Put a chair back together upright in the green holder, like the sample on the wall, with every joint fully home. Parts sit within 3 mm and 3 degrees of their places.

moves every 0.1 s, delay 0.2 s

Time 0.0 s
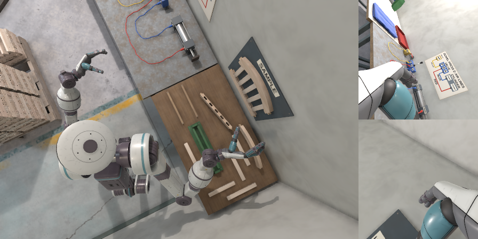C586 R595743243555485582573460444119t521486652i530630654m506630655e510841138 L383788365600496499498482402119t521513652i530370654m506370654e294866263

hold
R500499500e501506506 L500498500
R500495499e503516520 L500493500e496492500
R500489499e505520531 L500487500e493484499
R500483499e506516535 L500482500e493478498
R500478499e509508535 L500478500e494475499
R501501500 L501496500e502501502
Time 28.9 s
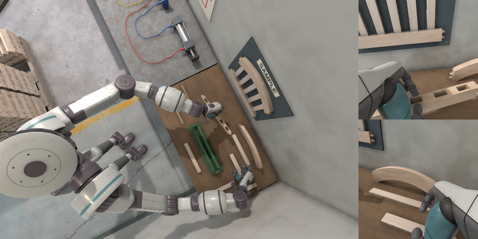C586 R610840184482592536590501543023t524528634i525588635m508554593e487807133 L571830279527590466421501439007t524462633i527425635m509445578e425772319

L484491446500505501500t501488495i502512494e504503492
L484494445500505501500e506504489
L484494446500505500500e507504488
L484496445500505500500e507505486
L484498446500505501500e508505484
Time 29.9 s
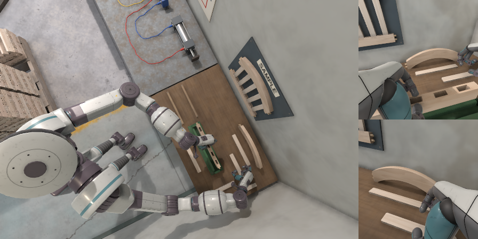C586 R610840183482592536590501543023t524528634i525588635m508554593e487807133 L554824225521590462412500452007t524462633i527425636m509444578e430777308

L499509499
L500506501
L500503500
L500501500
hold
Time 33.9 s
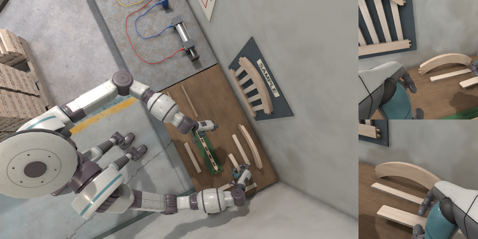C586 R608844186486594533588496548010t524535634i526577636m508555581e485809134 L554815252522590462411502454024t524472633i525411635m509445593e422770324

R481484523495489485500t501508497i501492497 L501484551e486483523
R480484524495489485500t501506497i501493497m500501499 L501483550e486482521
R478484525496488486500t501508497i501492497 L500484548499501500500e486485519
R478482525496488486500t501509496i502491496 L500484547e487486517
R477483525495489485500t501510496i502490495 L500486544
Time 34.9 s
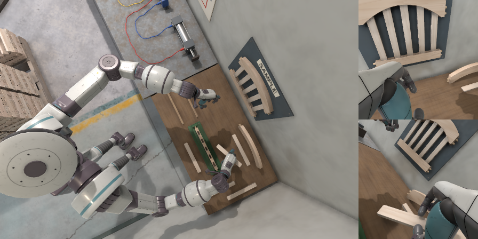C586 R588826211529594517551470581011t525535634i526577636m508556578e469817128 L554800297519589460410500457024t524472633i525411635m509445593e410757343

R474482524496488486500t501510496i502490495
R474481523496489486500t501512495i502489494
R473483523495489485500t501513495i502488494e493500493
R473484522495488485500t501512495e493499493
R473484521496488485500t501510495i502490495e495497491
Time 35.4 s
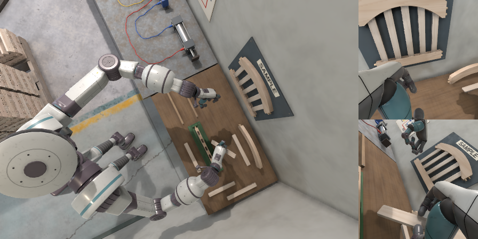C586 R576816224550585517524468592011t525535634i526577636m508556578e464817123 L554800297519589460410500457024t524472633i525411635m509445593e410756343

R472485519496488486500t501509496i502491496e496495489
R472487518495488486500t501510495i502490495
R472487518495488485500t501512495i502489494
R472489517495489485500t501513495i502488494
R471491515495489485500t501513494i502487493
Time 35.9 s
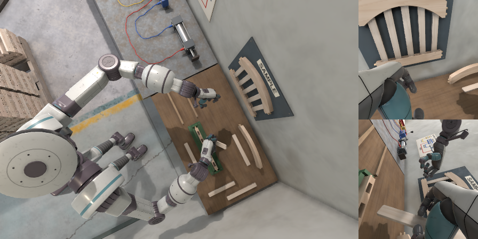C586 R562807235567570522495474597011t525535634i527577636m508556578e461815119 L554800297519589460410500457024t524472633i525411635m509445593e410756343

R471492514496488485500t501512495i502488494e497491485
R472494512496488486500t501511495i502489495e497491485
R473496511495489486500t501510496i502491496e498489485
R476498510495490487500t501511495i502489495e499488485
R478502509496491489500t500507497i500493497e499489487
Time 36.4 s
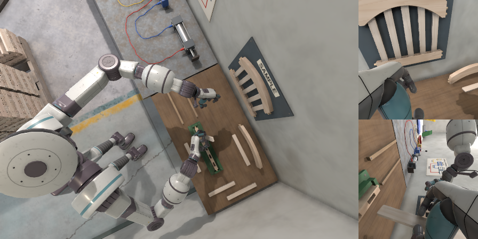C586 R548802243579553531470488595011t525535634i527577636m508556578e459812112 L554800297519589460410500457024t524472633i525411635m509445593e410757343

R483506507497493492500t500506497i500494497e499493490
R489506507499494494500e500496495
R495506507499497497500
R499506506
R500505505
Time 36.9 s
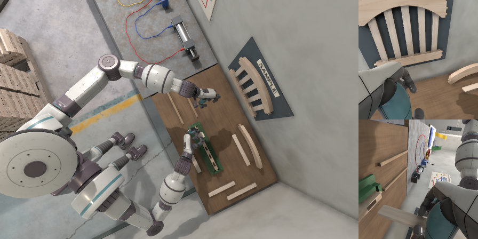C586 R539804247582541539457499590011t525535634i526577636m508556578e459808106 L554800297519589460410500457024t524472633i525411635m509445593e410756343

R500503503
R500501501
hold
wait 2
R500506499
R499512499
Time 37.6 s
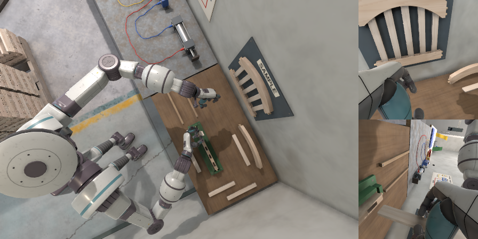C586 R539805249582541539457500590011t525535634i526577636m508556578e459809108 L554800297519589460410500457024t524472633i525411635m509445593e410756343

R499513499
R499511499
R500511499
R500511500
R500510500
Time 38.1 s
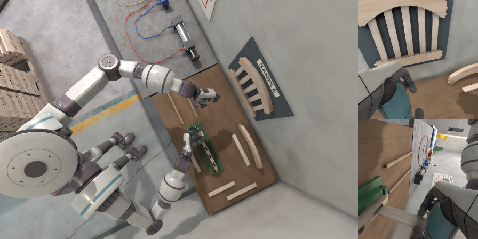C586 R538811249582541539457500590011t525535634i526577636m508556578e457809107 L554800297519589460410500457024t524472633i525411635m509445593e410756343

R500510500
R500507500
hold
hold
hold
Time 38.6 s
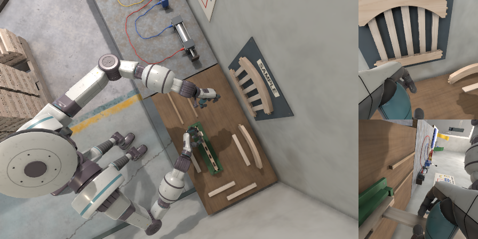C586 R538815249582541539457500590011t525535634i526577636m508556578e455810107 L554800297519589460410500457024t524472633i525411635m509445593e410756343

R500502500t500503499i501496499
R500504500t501500500i500499500
R500504500t500499500i500501500
hold
Rt500498500i500502500
Rt499497500i499505500m500499505
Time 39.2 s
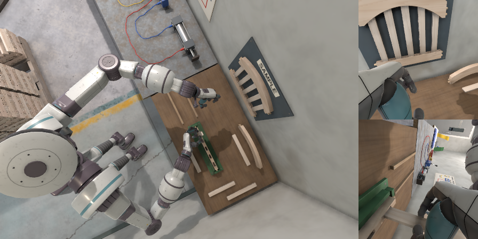C586 R538817249582541539457500590012t525534634i526577636m508556578e455810106 L554800297519589460410500457024t524472633i525411635m509445593e410756343

Rt500494500i499508499m500498509
Rt500492500i499510499m500498509
Rt499490503i499511500m500499508
R499500500t497490509i498511506m500500506
R494499497t496490514i497511512
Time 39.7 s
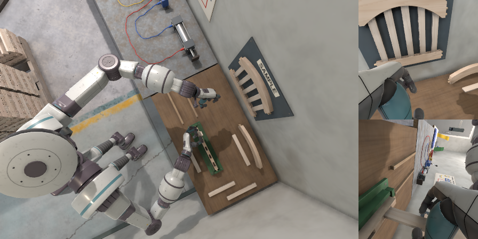C586 R538817249582541539457500590023t525527634i525587635m508554587e455810106 L554800297519589460410500457024t524472633i525411635m509445593e410756343

R488499493t498491515i497511516
R485502487501502502500t503490511i499505512m500500501e476505493
R486506482503505506500t502495505
R491510475504508510500t501499502i500502503
R499510470504509512500t500501500
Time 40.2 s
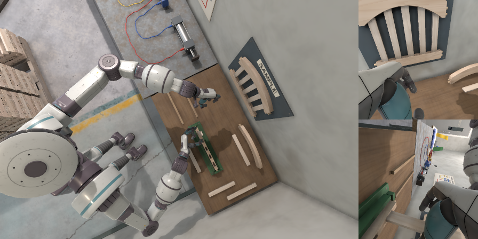C586 R534817245582543538459498591047t523511652i522603653m508554592e450810104 L554800297519589460410500457024t524472633i525411635m509445593e410756343

R509510467504510514500
R518508466505511515500t499499500e483499495
R524505468505511515500t498499500e490501499
R529503470505511514500
R533502472505512515500
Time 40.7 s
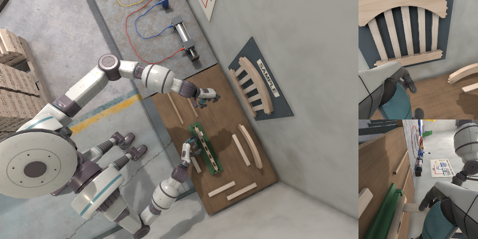C586 R536822228575559529478482596049t523511653i522605655m508554593e436811100 L554800297520589460410500457024t524472633i525411635m509445593e410756343

R535500475505512515500
R537498478505511515500e516504509
R537498480504511514500e519505512
R537498483504511514500e521504513
R536499486505511515500e524503514
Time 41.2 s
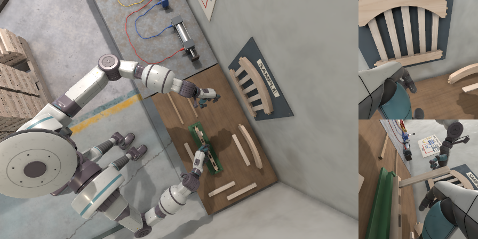C586 R553824214562576522504470595049t522510653i522605655m508554593e440811102 L554800297519589460410500457024t524472633i525411635m509445593e410756343

R536499488505511515500
R535499490504511515500
R534498492504512514500
R533500493505512514500
R531501495505511514500
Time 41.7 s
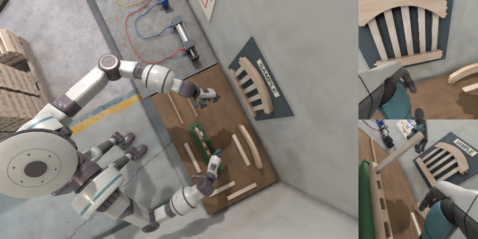C586 R571823207543589518531466589049t522510653i522605655m508554593e453812108 L554800297520589460410501457024t524472633i525411635m509445593e410756343

R530501497505511514500
R529502498505511514500e525498519
R528503498505511515500e525498519
R527504500505511515500e524497519
R526505501504511514500
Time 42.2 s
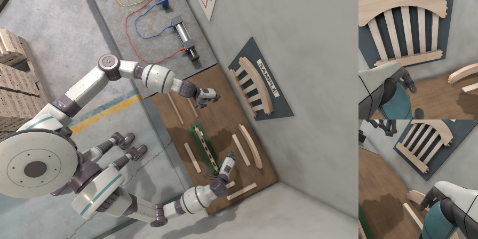C586 R587825205522595521557470577049t522510653i522605655m508554593e467811116 L554800297519590460410500457024t524472633i525411635m509445593e410756343

R525504502504511514500
R523506503505511514500
R522507505505511514500
R521509506505511514500
R521510506505511514500
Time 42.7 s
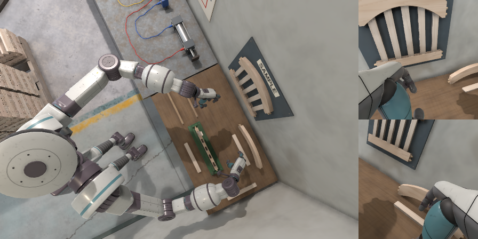C586 R599828206500596528577482561049t522510653i522605655m508554593e480808126 L554800297519589460410500457024t524472633i525411635m509445593e410756343

R520513507504511514500
R517514507503509511500
R514515507503507508500
R508510504
R503504501500502501500
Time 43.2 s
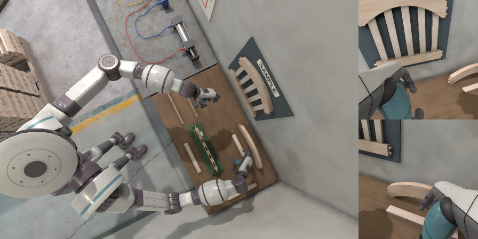C586 R608834210483591537589499545049t522510653i522605655m508554593e490806137 L554800297519589460410500457024t524472633i525411635m509445593e410756343

R500499500
hold
R500501500
R504508502
R508515504
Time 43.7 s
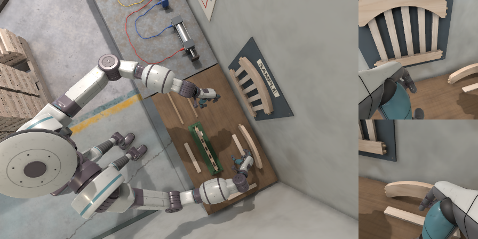C586 R609835210482591538591500542049t522510653i522605655m508554593e492806139 L554800297520589460410500457024t524472633i525411635m509445593e410756343

R510519504
R509519503
R505517502
R501514501
R496508498
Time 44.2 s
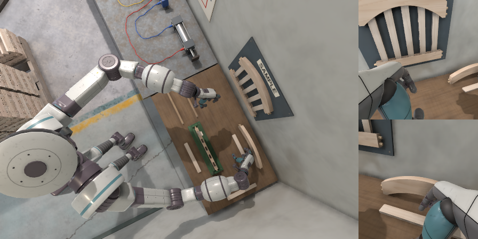C586 R613844212481590538590501543049t522510653i522605655m508554593e493806144 L554800297519589460410500457024t524472633i525411635m509445593e410756343

R492503496
R489500494
R488500495
R489500495
R489500495
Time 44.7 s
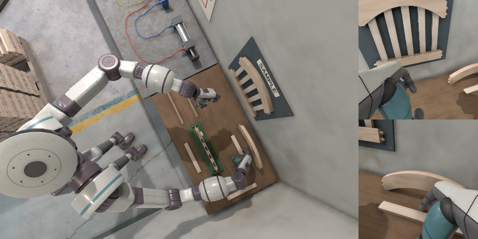C586 R610846210482591538591500542049t522510653i522606655m508554593e491808142 L554800297519589460410500457024t524472633i525411635m509445593e410756343

R489501494
R489500495
R490500494
R491498495
R494494497
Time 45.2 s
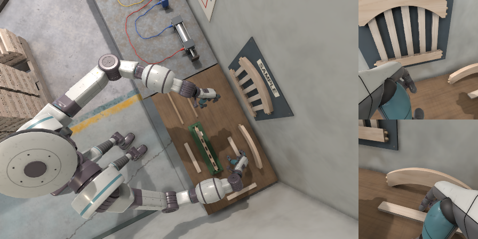C586 R604846208482591538591500542049t522510653i522606655m508554593e485810137 L554800297519589460410500457024t524472633i525411635m509445593e410756343

R499487501
R505486505
R507490508
R505495506
hold
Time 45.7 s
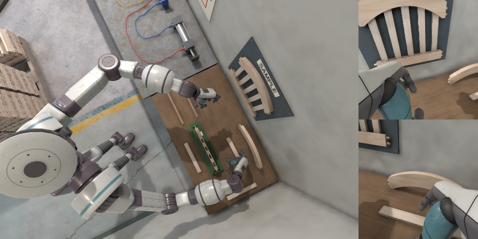C586 R603842208482591538591500542049t522510653i522606655m508554593e485810135 L554800297520589460410500457024t524472633i525411635m509445593e410756343

hold
hold
R501501500t500503497i500498498
R502503501t501507490i500494492
R502504501500499500500t502511483i501492487
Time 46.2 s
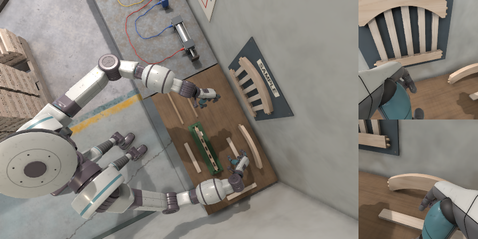C586 R604841209482591538591500542049t522510653i522605655m508554593e486809136 L554800297519589460410500457024t524472633i525411635m509445593e410756343

R502503501t502510483i502491484
R502502501t501505490i503491488
R502503501t501505495i502496493
R502504501t500504499i501497498
R502504501t500502499i500500499
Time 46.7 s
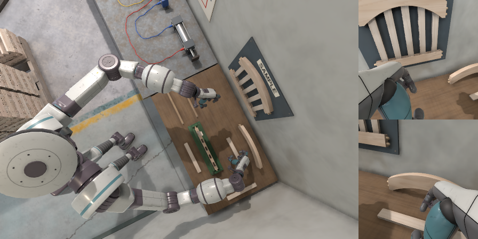C586 R605842209481591538590500543028t524524634i524591636m508554593e487809137 L554800297519589460410500457024t524472633i525411635m509445593e410756343

R502503501500499500500t500505499i500496499m500500498
R503504501t500499500i500498500m500500501
R505509501t500501500i500499500m500500501
R506515502500499500500m500500501
R504516502
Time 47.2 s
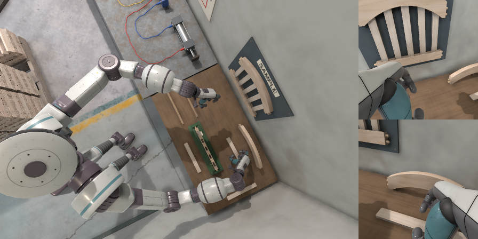C586 R607845210481591538590500544023t524528633i525588635m508554592e488808139 L554800297519589460410500457024t524472633i525411635m509445593e410756343

R502513501
R500508500
hold
hold
hold
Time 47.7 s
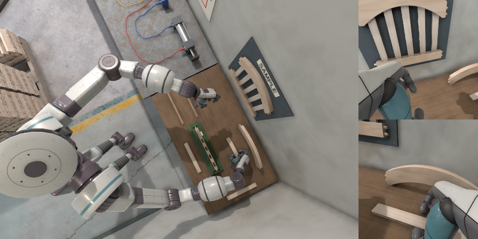C586 R608851210480590538589501545023t524528633i525589635m508554593e489809142 L554800297519589460410500457024t524472633i525411635m509445593e410756343

Rt500502500i500498500
R501501500t500505500i500495500
hold
Ri500495500
Ri500495500
Rt500501500
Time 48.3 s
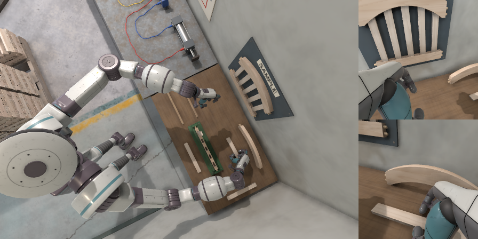C586 R608851210481591538589500545017t524532633i525585635m508554593e489809142 L554800297519589460410500457024t524472633i525411635m509445593e410756343

Rt500502500i500495500
Rt500503500i500495500
Rt500503500
Rt500499500i500499500
Rt500502498i500497498m500500499
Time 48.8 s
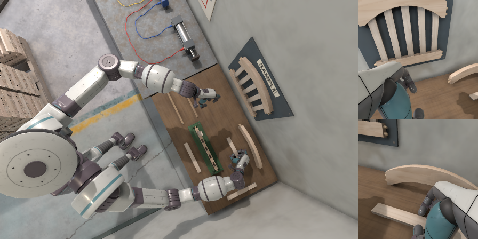C586 R608851210481591538589500545011t524535633i526578635m508554593e489809142 L554800297519589460410500457024t524472633i525411635m509445593e410756343

Rm500500497
Rt501504499i501496499
R500499500m500500496
R500495500i501495498m500500496
R499490500t500506498i501494498m500500496
R495484500499498497500i501493497m500500496
R490482500498495494500m500500496e492503490
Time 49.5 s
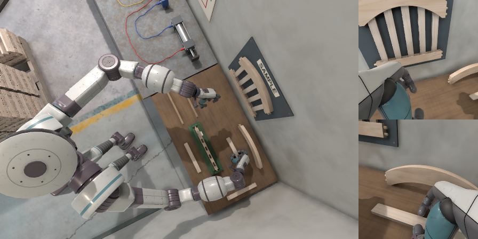C586 R608850210481591538589500545010t525535634i527577636m508554588e489809141 L554800297519589460410500457024t524472633i525411635m509445593e410756343

R486482501496492490500m500500496e489504488
R485483503496490487500
R485484505495489486500m500500497
R484485505495489486500t501507497m500501497
R484484506495489485500
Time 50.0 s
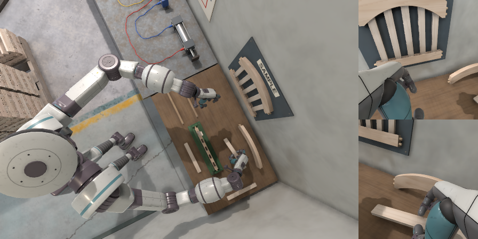C586 R604842211490594532584491554010t524535634i527577636m508554582e485810136 L554800297520589460410500457024t524472633i525411635m509445593e410756343

R484483506496488485500t501508497i501492497
R484483506496488486500t501507497i501493497m500501499
R484482506495489486500t501509496i501492496
R483480506495489486500t501507497i501493497
R482479506496488485500
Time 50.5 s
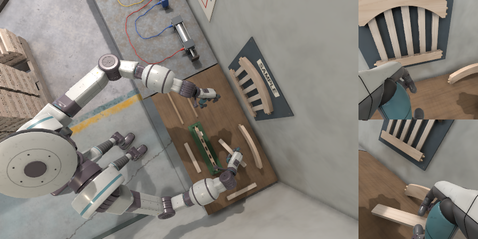C586 R596833213511597522566476571011t524535634i526577636m508555579e479810128 L554800297519589460410500457024t524472633i525411635m509445593e410756343

R481479505496488485500
R480479505495489486500t501509497i502492496
R480478505495489486500t500507497i501493497
R480478505495488486500t500509497i501492496
R479479504495488486500t501507497i501493497
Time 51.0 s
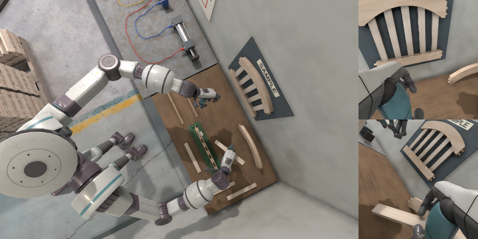C586 R588822216533593518542469585011t524535634i526577636m508556579e474808119 L554800297519589460410500457024t524472633i525411635m509445593e410756343

R478478504495489485500t501509496i502492496
R477480503496489485500t501510496i502491496e489495485
R477480502496488486500t501509496e489494484
R477482501495488486500t501510496
R477483500495489485500t501511496i501489495
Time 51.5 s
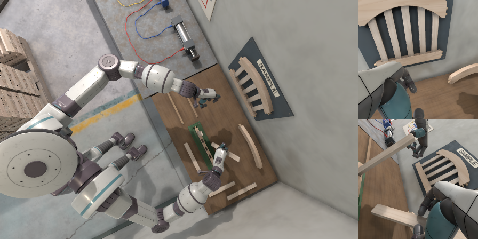C586 R577810219554582518515470594011t524535634i527577636m508556579e469805110 L554800297519589460410500457024t524472633i525411635m509445593e410756343

R477486500495489485500t501510496i501490495
R476488499495488486500t501509496i501492496
R476489499495488486500t501510496i502491496
R476491498495489486500t501511495i502489495
R477494498495489485500t501510496i502490496
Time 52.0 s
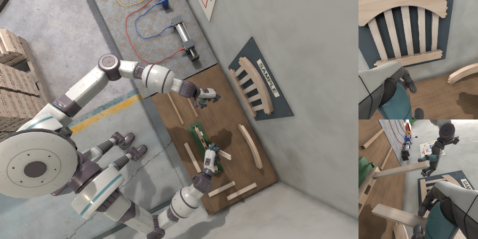C586 R565801219570568524487479597011t524535634i526577636m508556579e462800101 L554800297519589460410500457024t524472633i525411635m509445593e410756343

R478497498495489486500t501509496i501492496
R481500498496490487500t501507497i501493497
R484502499496491489500i501494497
R489506501497493492500
R493507502498495494500
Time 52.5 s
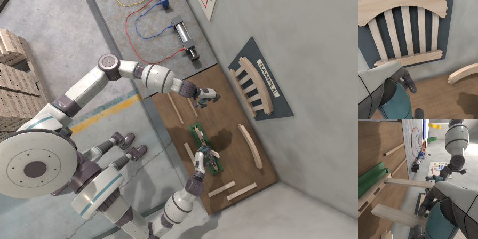C586 R554797219579551533465494593011t524535634i526577636m508556579e454795092 L554800297520589460410500457024t524472633i525411635m509445593e410756343

R498507503
R501506504
R502505504e502504504
R501503502e500504503
R501501501
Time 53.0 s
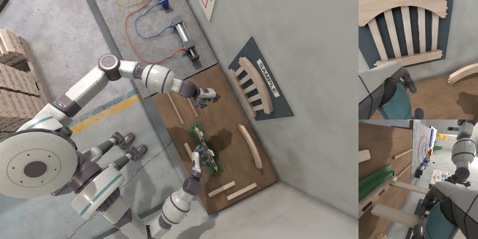C586 R551800220581544538457500590011t524535634i527577636m508556579e452794090 L554800297519589460410500457024t524472633i525411635m509445593e410756343

hold
R500500500
hold
R500501500
R500506500500499499500
R500511499500498499500
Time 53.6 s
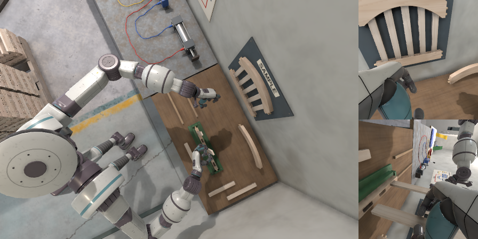C586 R551801220581545538457500590011t524535634i527577636m508556579e452795091 L554800297519589460410500457024t524472633i525411635m509445593e410756343

R500512499
R501511500
R501510500
R500509500
R500510500
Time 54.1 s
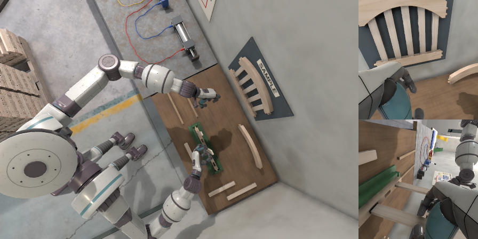C586 R552806220581544539456501590011t524535634i527577636m508556579e451795090 L554800297519589460410500457024t524472633i525411635m509445593e410756343

R500511500
R500507500
hold
R500500500
hold
